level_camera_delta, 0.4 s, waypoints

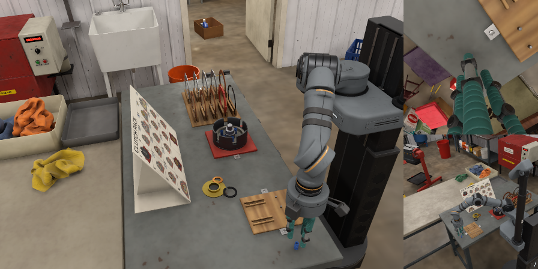R 227 810 574, 0 100 0, -24 0 97, 32. Base. Camera 1753, -4 60 80, 100 6 0

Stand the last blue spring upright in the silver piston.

R498537503500500500495 B500500500
